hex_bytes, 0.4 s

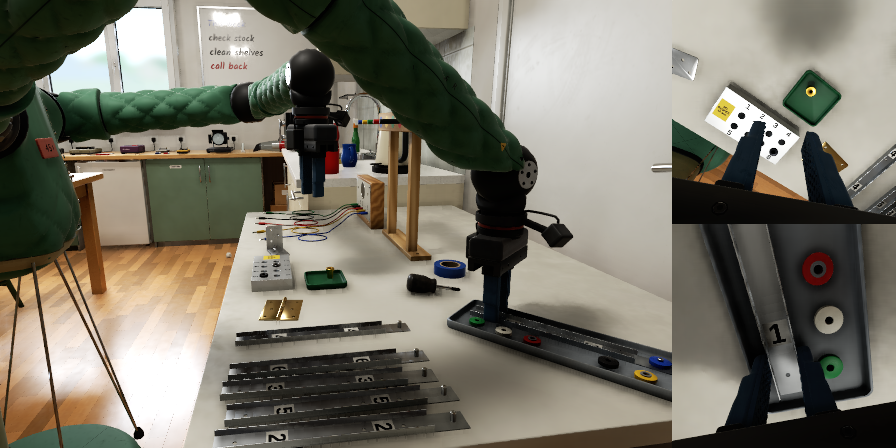R 241 276 594, 2 100 -2, -66 0 -75, 24. L -46 120 801, 0 100 0, 54 0 -84, 34. Camera 294, 0 23 97, 100 1 0

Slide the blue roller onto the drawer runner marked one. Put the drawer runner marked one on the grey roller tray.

80E80472A800800801A46800808804800800801B1F
